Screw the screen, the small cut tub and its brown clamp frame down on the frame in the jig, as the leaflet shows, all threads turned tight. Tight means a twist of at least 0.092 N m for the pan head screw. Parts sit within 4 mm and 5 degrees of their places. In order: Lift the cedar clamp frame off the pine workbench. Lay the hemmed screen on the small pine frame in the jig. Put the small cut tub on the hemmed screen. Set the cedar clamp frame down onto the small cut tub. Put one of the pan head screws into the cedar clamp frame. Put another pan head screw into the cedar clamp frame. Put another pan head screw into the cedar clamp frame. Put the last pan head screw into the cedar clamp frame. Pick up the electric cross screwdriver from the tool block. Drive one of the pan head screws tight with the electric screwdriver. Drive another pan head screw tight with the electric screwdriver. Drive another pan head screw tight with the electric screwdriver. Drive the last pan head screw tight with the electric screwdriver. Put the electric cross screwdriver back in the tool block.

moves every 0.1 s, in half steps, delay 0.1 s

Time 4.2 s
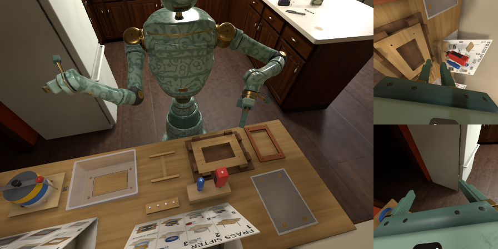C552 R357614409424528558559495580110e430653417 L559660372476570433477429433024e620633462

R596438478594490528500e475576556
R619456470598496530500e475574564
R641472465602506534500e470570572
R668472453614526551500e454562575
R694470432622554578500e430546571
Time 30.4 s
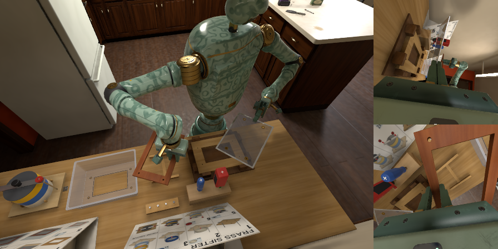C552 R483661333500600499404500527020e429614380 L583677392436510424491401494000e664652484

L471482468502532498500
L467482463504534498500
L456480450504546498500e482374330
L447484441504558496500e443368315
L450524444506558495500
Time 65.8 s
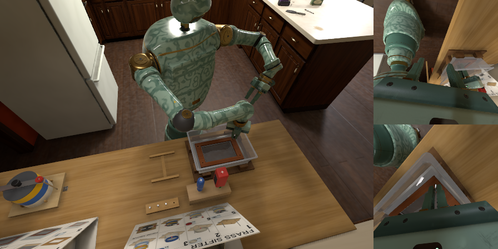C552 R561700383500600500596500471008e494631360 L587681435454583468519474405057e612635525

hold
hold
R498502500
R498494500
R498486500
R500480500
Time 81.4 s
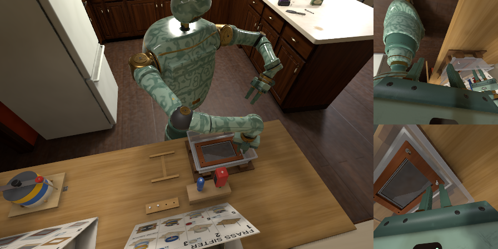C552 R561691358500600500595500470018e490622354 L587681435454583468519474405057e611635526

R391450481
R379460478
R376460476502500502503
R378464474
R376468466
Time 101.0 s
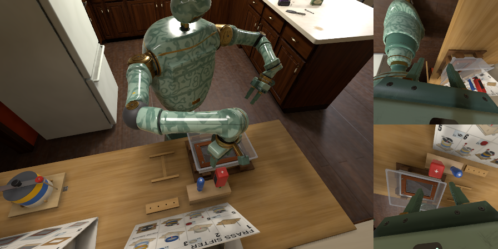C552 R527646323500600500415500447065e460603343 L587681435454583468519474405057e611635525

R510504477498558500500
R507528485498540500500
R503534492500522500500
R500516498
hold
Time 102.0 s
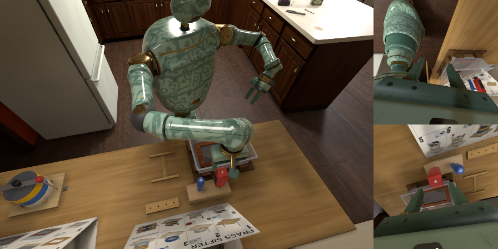C552 R530652318500600499401500483061e462609343 L587681435454583468519474405057e611635526

R498562496498494500500
R500568498498496500500
R500570500
R500564500500500500497
R500556500
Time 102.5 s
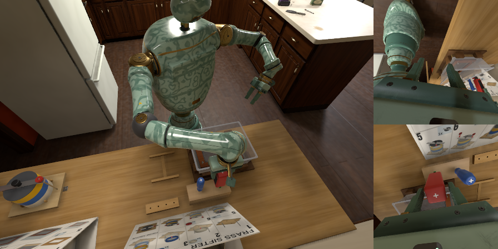C552 R530670317500600498402500479061e462619343 L587681435454583468519474405057e611635526

R500542500
hold
R500502500500500498460
R500498500500500500460
R500498502500500500490
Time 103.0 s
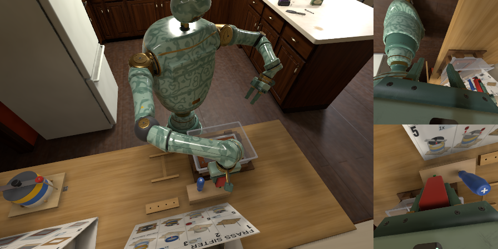C552 R530677317501600498402500479042e462622343 L587681435454583468519474405057e611635525

R500498502500500500490
R500498502500500500490
hold
R500486500
R500462502
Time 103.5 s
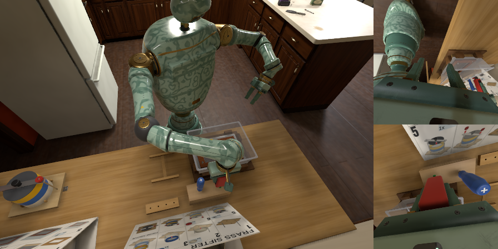C552 R530676317500600498402500479042e462622343 L587681435454583468519474405057e611635525

R498436502
R498420502
R498412502
R500406502
R511408515500498500500
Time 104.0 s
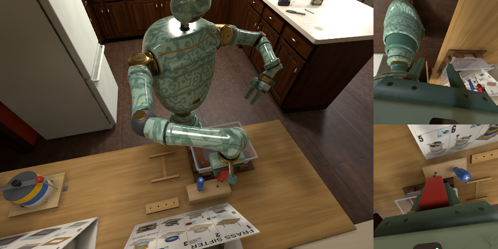C552 R529656317500600498402500479042e462610343 L587681435454583468519474405057e611635526

R529414536
R549434560500496500500
R568462580500494500500e559486515
R577480593502492500500
R579486595502492500500
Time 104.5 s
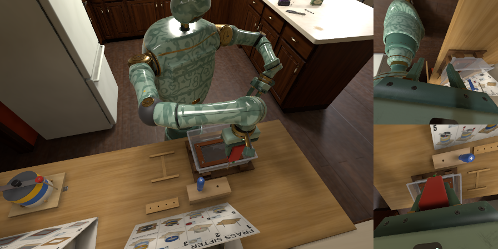C552 R544642334500600499403500475042e474602346 L587681435454583468519474405057e612636525

R579488593502494500500
R577498595502494500500
R569524584500494500500
R553562565500494500500
R533580541
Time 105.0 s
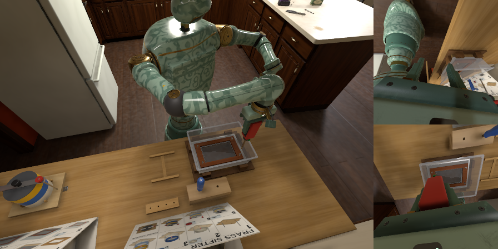C552 R563647357499600499405499469042e492605355 L587681435454583468519474405057e612636525

R514572519
R502548506
hold
hold
hold
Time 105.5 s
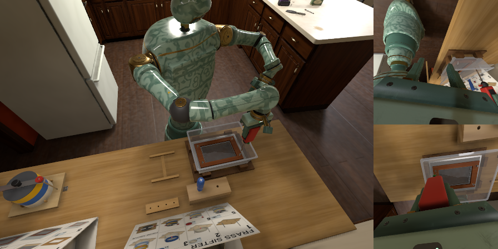C552 R565658359499600500405499469042e494612356 L587681435454583468519474405057e612636525

R500498500
R500506498
R500522498e500524502
R500528498e498526502
R500522500
R500514502
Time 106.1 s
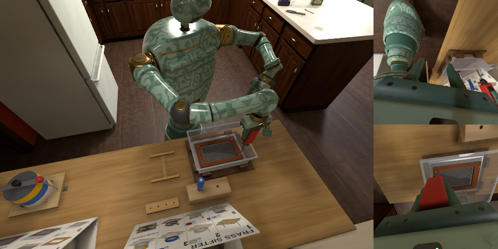C552 R565663358499600500405499469042e494616356 L587681435454583468519474405057e612635525

R500512502
R500512500
R498512500
R500512500500500498500
hold
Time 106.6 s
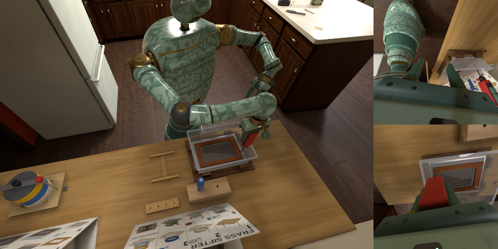C552 R565666359499600500405499469042e494618356 L587681435454583468519474405057e611635525

R500514500
hold
R500514500
hold
R500514500
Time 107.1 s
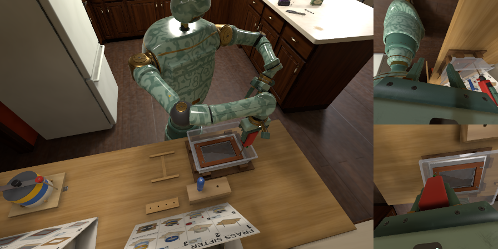C552 R565666359500600500405500469042e494618356 L587681435454583468519474405057e611636525

R500516500
hold
hold
R500516500
hold
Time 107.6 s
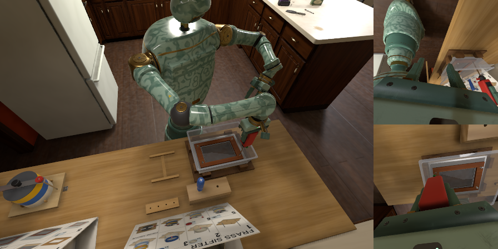C552 R565667359500600500405499469042e494618356 L587681435454583468519474405057e611635525

hold
R500516500
hold
hold
R500514500
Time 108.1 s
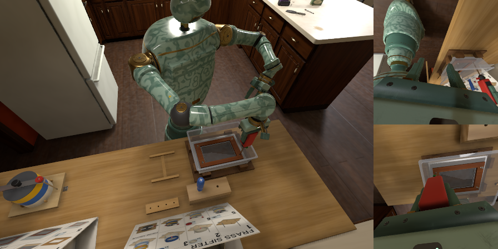C552 R565667359500600500405499469042e494619356 L587681435454583468519474405057e612635525

R500514500
R500514500
R500514500
R500514500
R500514500
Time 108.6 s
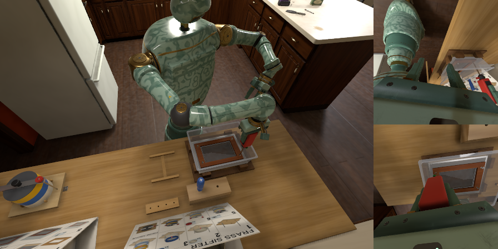C552 R565668359500600500405499469042e494619356 L587681435454583468519474405057e612635525

R500514500
hold
hold
hold
hold
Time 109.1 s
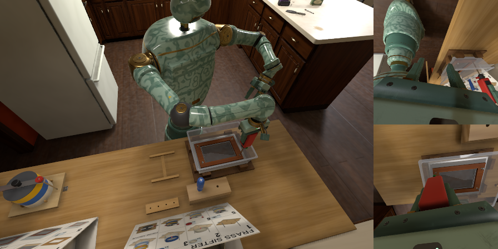C552 R565668359500600500406500467042e494619356 L587681435454583468519474405057e611635525

hold
R500506500
R500500500500502500500
R500498500500496500500
R500496500500490498500
R500494500500486498500
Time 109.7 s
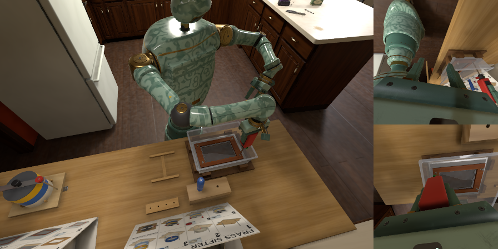C552 R565668359499600500407499464042e494619356 L587681435454583468519474405057e612635526

R500488500500486498500
R500472500
R498456506
R491450531500504500500
R485458559500508502500
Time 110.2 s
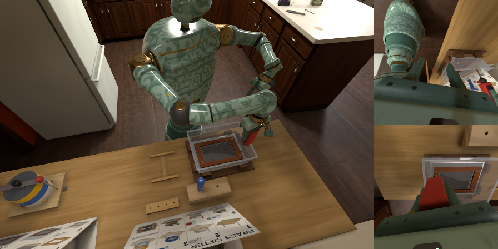C552 R565660361500600500409500459042e493614356 L587681435454583468519474405057e612635526

R479476585500512502500
R478494597500512500500
R479504585500510500500e505526506
R485504563502508500500e507522507
R491502533
